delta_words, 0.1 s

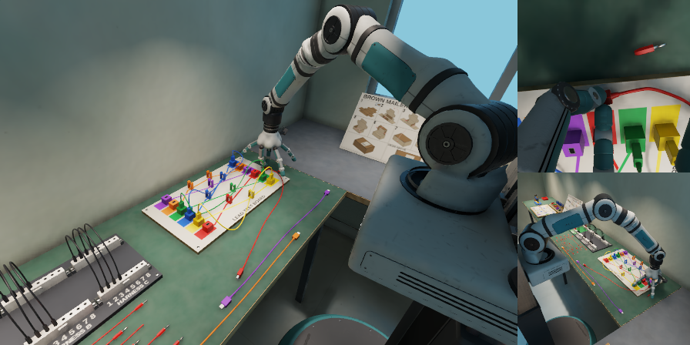R 74 562 965, -1 100 0, -13 0 -99, 75, tips 0 -10 146, 111 -36 129, 69 94 130, -6 8 147, -110 -36 130. Base. Camera 1367, 4 54 84, 100 -7 0

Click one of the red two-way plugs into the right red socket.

R right 1 down 2 close 1t500499501i501501500m500500499r500501500l499500499
